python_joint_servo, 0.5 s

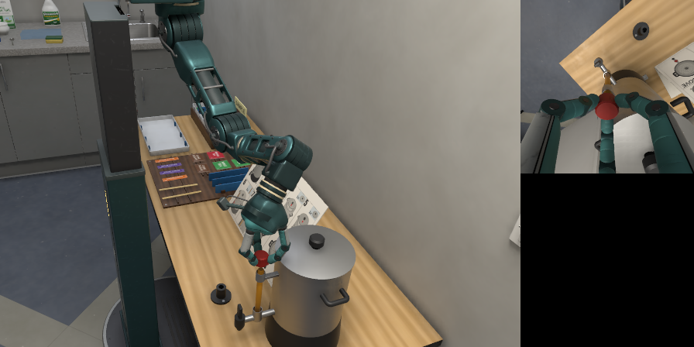R joints 81 52 60 -39 -99 -114, 104 -566 1066, 0 1 -100, 92 39 0, 26, tips 0 -21 152, 18 10 153, -19 11 152. Torso joints 778. Base. Camera -227 -1228 1734, 37 77 -52, 92 -39 6
arm.servo_j([1.407, 0.910, 1.045, -0.685, -1.725, -1.998])
arm.gripper.move(0.026)
arm.move_thumb(0.000, -0.021, 0.152)
arm.move_index(0.018, 0.010, 0.153)
arm.move_middle(-0.019, 0.011, 0.152)
torso.move(0.778)
base.move(0.000, 0.000, 0.000)

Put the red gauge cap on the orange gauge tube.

arm.servo_j([1.406, 0.897, 1.008, -0.670, -1.687, -1.962])
arm.gripper.move(0.011)
arm.move_thumb(0.000, -0.011, 0.147)
arm.move_index(0.004, 0.002, 0.145)
arm.move_middle(-0.005, 0.003, 0.146)
